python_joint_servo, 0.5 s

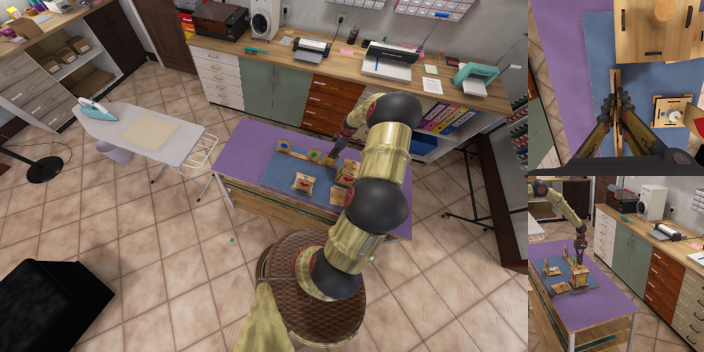R joints 20 37 29 75 0 39 -89, 649 -225 139, 0 0 -100, -93 36 0, 3. Torso joints 410. Base. Head 0 62. Camera 46 188 1022, 46 0 -89, 0 -100 0
arm.servo_j([0.352, 0.647, 0.504, 1.300, 0.006, 0.685, -1.557])
arm.gripper.move(0.003)
torso.move(0.410)
base.move(0.000, 0.000, 0.000)
head.move(0.000, 1.084)

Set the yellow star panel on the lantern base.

arm.servo_j([0.338, 0.535, 0.528, 1.401, 0.007, 0.670, -1.302])
arm.gripper.move(0.000)
head.move(0.000, 1.081)
